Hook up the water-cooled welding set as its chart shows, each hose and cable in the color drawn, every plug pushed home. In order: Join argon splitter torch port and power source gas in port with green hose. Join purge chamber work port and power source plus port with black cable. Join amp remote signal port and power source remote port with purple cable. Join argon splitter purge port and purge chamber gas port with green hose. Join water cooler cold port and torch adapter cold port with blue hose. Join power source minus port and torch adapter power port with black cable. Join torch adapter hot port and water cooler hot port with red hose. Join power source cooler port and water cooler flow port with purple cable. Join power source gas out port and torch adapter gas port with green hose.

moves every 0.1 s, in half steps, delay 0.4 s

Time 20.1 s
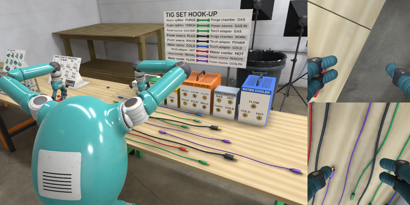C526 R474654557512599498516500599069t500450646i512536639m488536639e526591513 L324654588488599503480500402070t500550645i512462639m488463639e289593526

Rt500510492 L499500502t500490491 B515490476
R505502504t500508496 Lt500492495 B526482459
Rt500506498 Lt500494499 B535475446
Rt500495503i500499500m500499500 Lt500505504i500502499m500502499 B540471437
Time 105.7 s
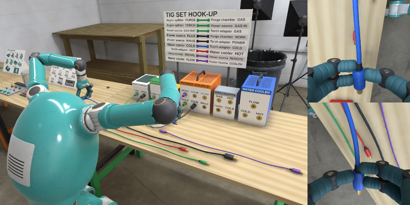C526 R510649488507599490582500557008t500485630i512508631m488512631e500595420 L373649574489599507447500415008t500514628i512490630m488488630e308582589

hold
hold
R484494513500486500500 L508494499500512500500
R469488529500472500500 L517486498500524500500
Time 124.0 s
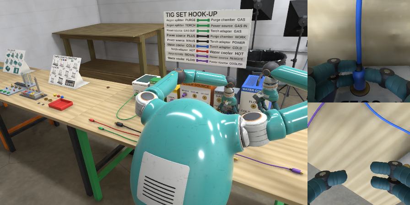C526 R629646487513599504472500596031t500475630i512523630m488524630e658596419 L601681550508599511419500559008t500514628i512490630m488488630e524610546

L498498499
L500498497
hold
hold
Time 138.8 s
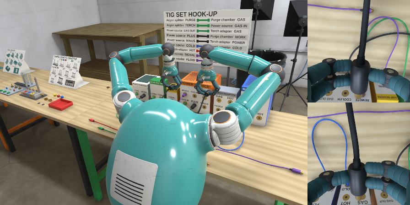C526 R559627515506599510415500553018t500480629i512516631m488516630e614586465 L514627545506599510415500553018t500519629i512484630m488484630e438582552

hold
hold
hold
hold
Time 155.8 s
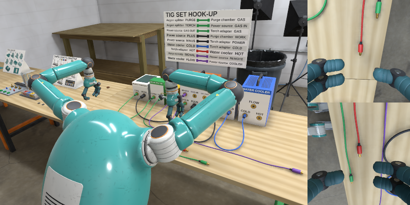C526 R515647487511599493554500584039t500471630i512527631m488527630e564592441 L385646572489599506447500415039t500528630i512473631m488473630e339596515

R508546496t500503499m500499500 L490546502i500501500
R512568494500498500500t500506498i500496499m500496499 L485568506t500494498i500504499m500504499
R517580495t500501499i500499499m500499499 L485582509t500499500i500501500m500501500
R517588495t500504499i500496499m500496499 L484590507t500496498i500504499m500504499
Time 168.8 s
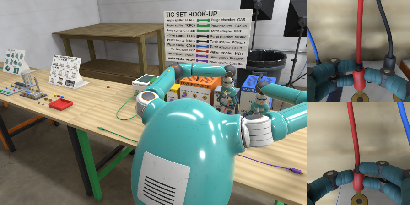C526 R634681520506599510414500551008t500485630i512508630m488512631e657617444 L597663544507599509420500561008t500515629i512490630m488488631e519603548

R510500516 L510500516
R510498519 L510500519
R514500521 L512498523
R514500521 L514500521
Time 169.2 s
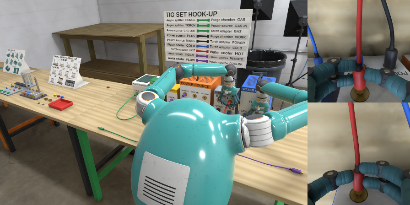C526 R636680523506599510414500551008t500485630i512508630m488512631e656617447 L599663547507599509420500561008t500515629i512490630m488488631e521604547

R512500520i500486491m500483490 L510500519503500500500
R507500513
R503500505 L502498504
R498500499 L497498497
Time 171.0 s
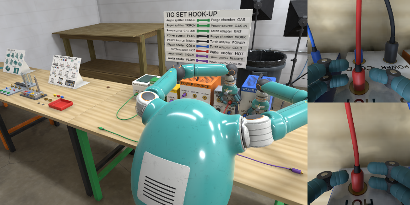C526 R637680526506599510414500551029t500476630i512522630m488522630e655618449 L601663550507599510421500561030t500524630i512477630m488477630e523605546

R496474492e502480494 L496474492
R493452484500502500500 L489454486500498500500
R492446478500510500500 L470454486500488500500e474468507
R494450472500520500500 L453468488500476500500e460472514
R497456469500528500500 L444480490500468500500e449476518
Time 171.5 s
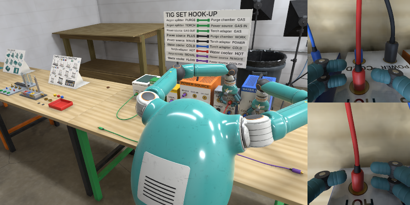C526 R637680526506599510414500551032t500475630i512524630m488524630e655618449 L601663550507599510421500561032t500525629i512476630m488476630e523605546

R499460466499534502500 L439490492499464502500e449484518
R499460466499536502500 L435492494499462502500e451484517
R501458467500538500500 L436490497500462500500
R502464466500538500500 L434492498500462500500
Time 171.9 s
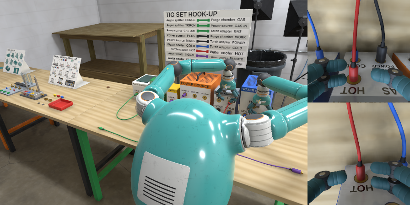C526 R636670522507599510418500557032t500475630i512524630m488524630e656611445 L595654547507599511415500553032t500525629i512476630m488476630e517599548

R503466464500536500500 L435492501499462502500
R505468463499536502500 L438494504499462502500
R506472461499536502500 L438494506500462500500
R509476461498536499500 L437494508500462500500
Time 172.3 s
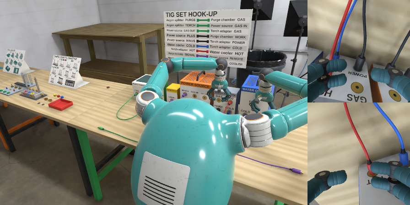C526 R636661514509599507436500577032t500475630i512524630m488524630e657607440 L582652546504599512404500528032t500525629i512476630m488476630e506595551

R510480459498536499500 L436494510499462502500
R511484458500536500500 L436494512499462502500e443486500
R514486454500536500500 L436494512500462500500
R515488453500536500500 L437494511500462500500
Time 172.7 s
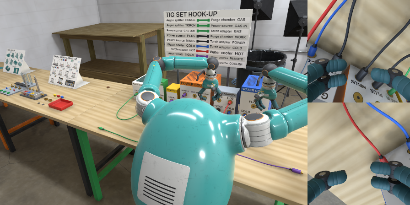C526 R637654506511599505459500591032t500475630i512524630m488524630e658603434 L568651547500599513400500500032t500525629i512476630m488476630e495593554

R516492451500536500500 L437496511499462502500
R518494453499536502500 L436496512499462502500
R518494453499536502500 L434494511500462500500
R518494453498538499500 L436494510500464500500
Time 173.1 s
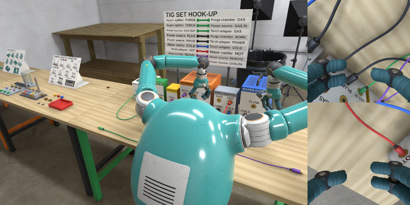C526 R640650497512599502485500599032t500475630i512524630m488524630e659601426 L554649549497599512404500471032t500525629i512476630m488476630e482591554

R516494451498538499500 L437494511500464500500
R516494451500536500500 L436494512499462502500
R518494453500536500500 L436494512499462502500
R518494453500534500500 L440496510502464501500e447496480
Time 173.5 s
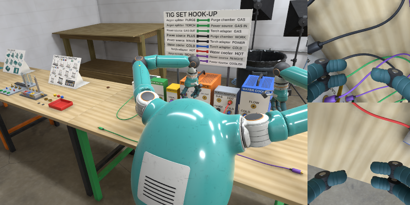C526 R643649487512599499513500599032t500475630i512524630m488524630e660599416 L539648551494599510416500445032t500525629i512476630m488476630e469591553

R516494459500532500500 L447496508502468501500e452494479
R509496474500520500500 L469496506500482500500
L490498502499494502500
hold
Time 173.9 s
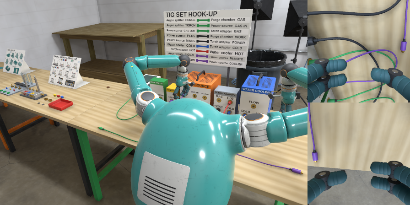C526 R647647476512599495540500592032t500475630i512524630m488524630e659598407 L525647554491599508435500424032t500525629i512476630m488476630e456591550

L502500501500500500500
L500500500 B499500500
R500498500 B491499500
B477497500
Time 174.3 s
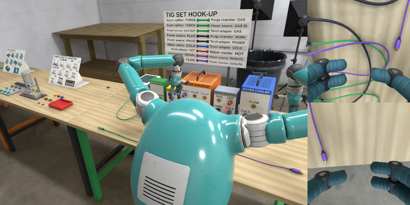C526 R649646470511599494553500585032t500475630i512524630m488524630e657597400 L518646555490599507447500415032t500525629i512476630m488476630e450590547

B461495500
B450494499
B446493499
B448493499
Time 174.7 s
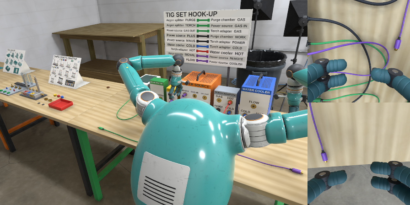C526 R649647469511599493553500585032t500475630i512524630m488524630e657597400 L518647554489599506447500415032t500525629i512476630m488476630e449590546

B456494500
B469496500
B486498500
hold
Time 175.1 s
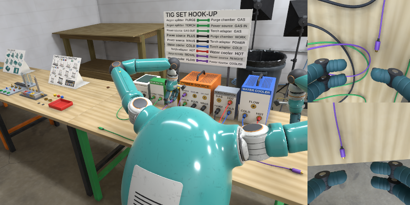C526 R640646450511599494553500585032t500475630i512524630m488524630e649597382 L509646535490599507447500415032t500525629i512476630m488476630e441590528

hold
hold
hold
hold
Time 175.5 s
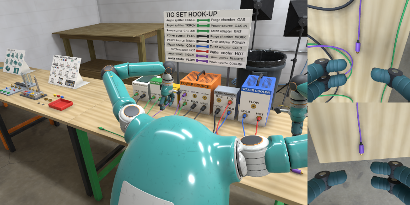C526 R634646436511599494553499585032t500475630i512524630m488524630e643597368 L503646521490599507447501415032t500525629i512476630m488476630e435590515

hold
hold
R504522498i500501500 L499524502
R508544496 L493552502
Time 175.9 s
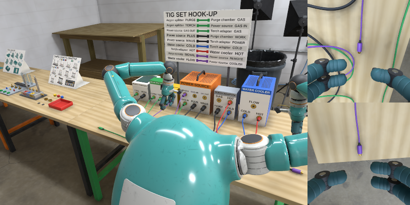C526 R635646438511599493553500585032t500475630i512524630m488524630e643597369 L504646523490599507447500415032t500525629i512476630m488476630e436590516

R513568497 L491578505
R515582497500498500500 L491592505
R518588494 L491598505500502500500
R518588494 L491596505
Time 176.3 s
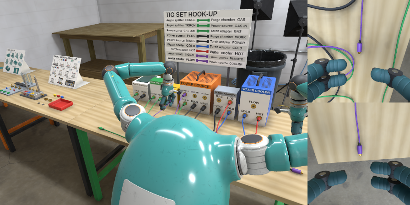C526 R635648438511599493553500585032t500475630i512524630m488524630e643597369 L504648523490599507447500415032t500525629i512476630m488476630e436591516

R517588495 L491592505e504524508
R515588497500498500500 L492586504
R511578496 L496574502
R505566497 L499564502
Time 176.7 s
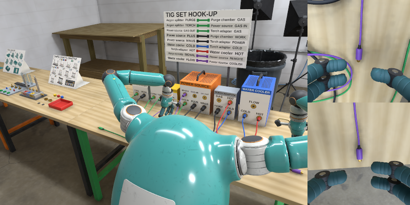C526 R638665437511599493553500585032t500475630i512524630m488524630e644600367 L502667524489599506446500416032t500525629i512476630m488476630e435597517

R501550498 L491544505
R500538500 L483524512
R500520500 L487510510
R500506500
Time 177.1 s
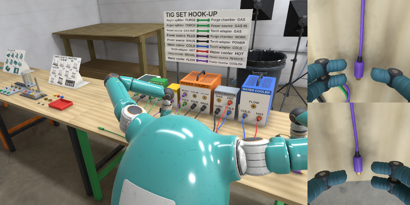C526 R641683436510599493552501586032t500475630i512524630m488524630e645605368 L500685525489599507446500416032t500525629i512476630m488476630e436603519

hold
hold
hold
R500504500t500504500i500496500m500496500 Lt500496500i500504500m500504500
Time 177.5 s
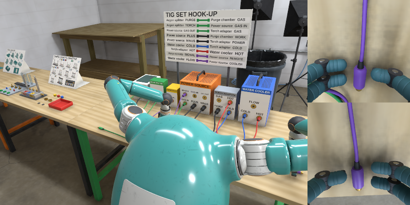C526 R641691436510599493552500586032t500475630i512524630m488524630e646608370 L498692527489599507446500416032t500525629i512476630m488476630e435606519

R497506500t500505500i500495500 L500502500t500495500i500505500m500505500
R497506500m500496500 Li500505500
Rt500503500i500495500m500496500 Lt500497500i500505500m500505500
Rt500502500i500495500m500496500 Lt500498500i500505500m500505500
Rt500502500i500495500m500496500 Lt500498500i500505500m500505500
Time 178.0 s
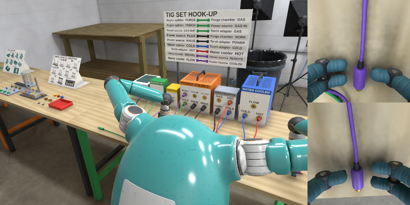C526 R641692436511599493552500586029t500477630i512523630m488523630e646609370 L498692527489599507446500416029t500523629i512477630m488478630e435606519

Rt500503500i500495500m500496500 Lt500497500i500505500m500505500
Rt500503500i500495501m500496501 Lt500496500i500505500m500505500
Rt500504500i500495501m500496501 Lt500496500i500504500m500505500
Rt500504500i500495500m500495500 Lt500501500i500504500m500499500
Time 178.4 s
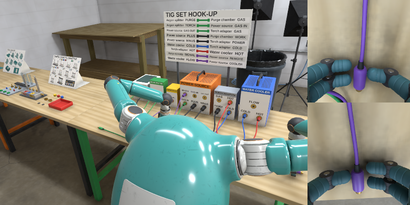C526 R641692436511599493552500586020t500481630i512517630m488518630e646609370 L498692527489599507446500416019t500520630i512483630m488483630e435606520

Rt500499500i500494500m500500499 Lt500500499i500500501m500501499
Rt500500499i500499499m500499499 Lt500494496i500504498m500505497
Rt500507496i500495497m500494497 Lt500486492i500508495m500511494
Rt500514491i500491493m500489494 Lt500482489i500513492m500514492
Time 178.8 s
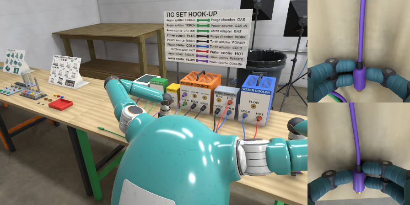C526 R641692436511599493552500586012t500484630i512512631m488514631e646609370 L498692527489599507446500416012t500517630i512488630m488487631e435606520

Rt500514491i500490493m500489494 Lt500486491i500511493m500513493
Rt500512493i500490494m500489495 Lt500490495i500509495m500511495
R500496500t500512493i500490494m500489495 L500496500t500489494
R496474499t500513493 L501474496
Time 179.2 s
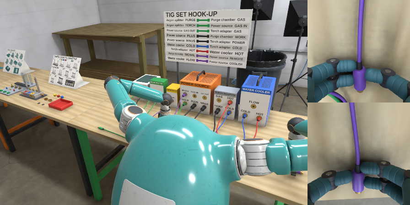C526 R641692436511599493552500586010t500484629i512510631m488513630e646609370 L498692527489599507446500416010t500515628i512489630m488488630e435606520

R493446499t500513492i500489494m500488494 L502448494500502500500
R489428501500492500500t500514492 L502432494500506500500
R487424503500482500500i500488494m500487494 L503432493500512500500
R489424507500472500500t500514491i500488493e492470491 L504438495500522500500
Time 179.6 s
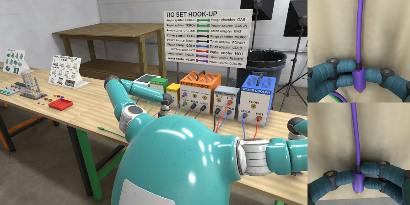C526 R641692436510599493552500586009t500485629i512510630m488513630e646609370 L498692527489599507446500416009t500515628i512489630m488488630e435606519

R491426508500466500500t500515491i500487493 L503446500499532502500
R490428510500464500500i500487492m500486493 L503450500499536502500
R489428507499464502500t500516490 L503450500500536500500e490480490
R488430508499464502500i500486492 L503450500500538500500e493478489
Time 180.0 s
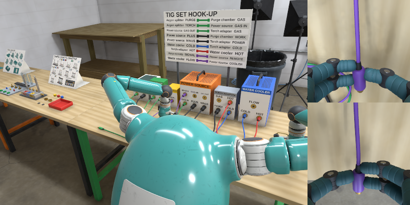C526 R639676436511599495544500590009t500485629i512509631m488513630e644604367 L499678525490599508440500420009t500515628i512489630m488488630e433601517

R486432511500464500500m500485492 L502450501500538500500
R482438516498464499500t500517489i500486491 L503450503500536500500
R478442518498464499500i500485491 L504450501499536502500
R474448520500464500500t500518488m500484491 L507452498500536500500
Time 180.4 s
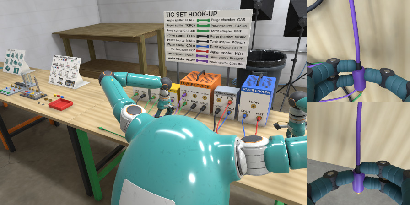C526 R637660438512599498518500598008t500485629i512509631m488513631e643599366 L499667525492599510421500438009t500515628i512489630m488488630e431597515

R468452523500464500500 L508452496500536500500
R461458525500464500500 L511454496500536500500
R458462530500464500500 L514456496500536500500
R455468533500464500500 L517458495500536500500
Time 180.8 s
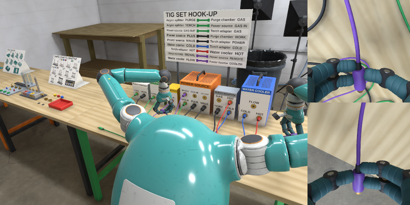C526 R632647442513599501491500600008t500485629i512509631m488512631e643597368 L500656525495599511407500463009t500515628i512489630m488488630e429594513

R450472536500464500500 L518458494500536500500
R446474538500464500500 L520460491499536502500
R443478539499464502500e495488560 L522460492499536502500
R443478539499464502500 L526462490500536500500e520484504
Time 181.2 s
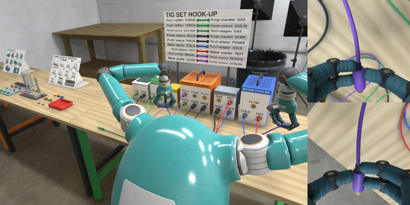C526 R624638448512599505464500593008t500486629i512509631m488512631e644596376 L503646524499599513401500489009t500515628i512489630m488488630e429592513

R443478539500464500500 L527464489500536500500e520482504
R443478541502464501500 L530464488500536500500
R444480540502464501500 L533468488500536500500
R450482536500466500500 L534470487500534500500
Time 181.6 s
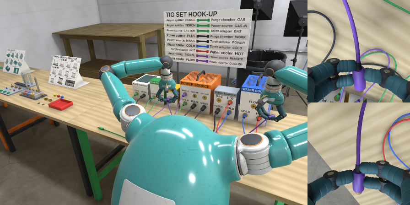C526 R612633456510599507440500580008t500486629i512509631m488512631e644594388 L508637523501599512401499517009t500514628i512489630m488488630e432590514

R455482530500472500500 L531472487500532500500
R472488519502484501500 L520482491500520500500
hold
hold
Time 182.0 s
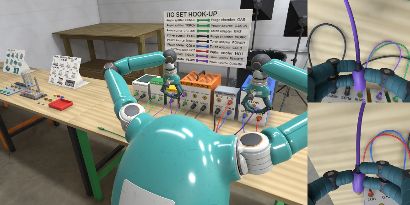C526 R600628465508599510421500561008t500486629i512509631m488512631e641592402 L514630520505599511409499543009t500514628i512489630m488488630e438587515

R501502498500500500500
R500500500
hold
R500500500 L499500502
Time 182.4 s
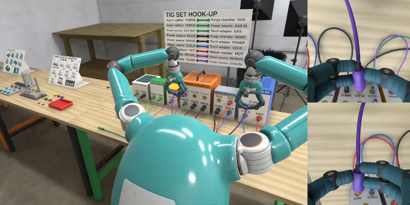C526 R595626468506599511415500553008t500486629i512509631m488512631e639592409 L518626518506599511415499553009t500514628i512489630m488488630e442585516

hold
hold
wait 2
B504501500
B516503500
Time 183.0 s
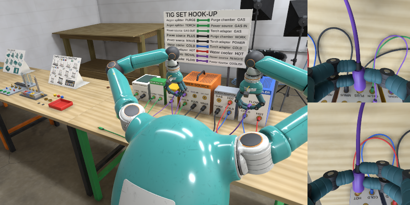C526 R595627468506599511415500553008t500486629i512509631m488512631e639592409 L518627519506599511415499553009t500514628i512489630m488488630e442586516

B531506500
B542508500
B545509501
B538508501
B523505500
hold
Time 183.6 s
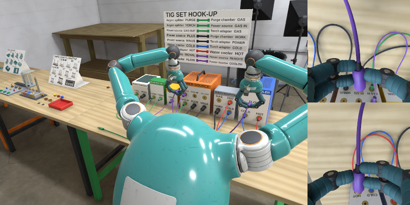C526 R597626473506599511415499553008t500486629i512509631m488512631e641592415 L520626523506599511415499553009t500514628i512489630m488488630e444585522

hold
hold
hold
hold
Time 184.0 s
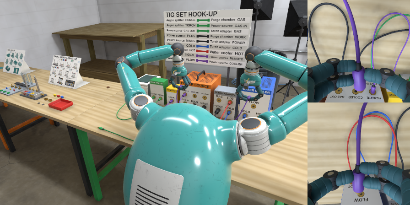C526 R604627491506599510415500553008t500486629i512509631m488512631e647592430 L526627541506599510415500553009t500514628i512489630m488488630e450586537

hold
hold
R502502501 L502500501
R509514515 L513510519500502500500
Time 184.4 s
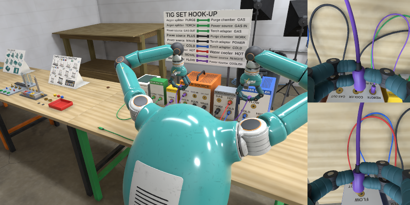C526 R603626489506599511415500553008t500486629i512509631m488512631e647592430 L525626539506599511415499553009t500514628i512489630m488488630e450585537

R517528529 L528520536500506500500
R527542543500498500500 L542528552501508498500
R532552552 L552532563501510498500
R536556557500496500500 L554536567501510498500t500488493i500510495m500512494
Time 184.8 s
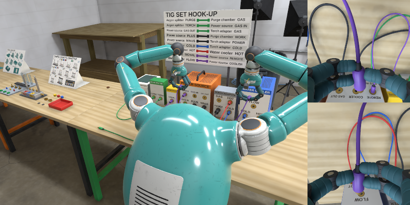C526 R603627489506599511415500553008t500486629i512509631m488512631e647592430 L526626540506599511415499553009t500514628i512489630m488488630e450586537

R536556557 L551544564501510498500t500486492i500512494m500513493e546520517
R534560556501498498500 L540560553t500485491i500513493m500515492e533524514
R534562553501498498500 L528576538501504498500t500484490i500514492e521528512
R527568545 L517588524
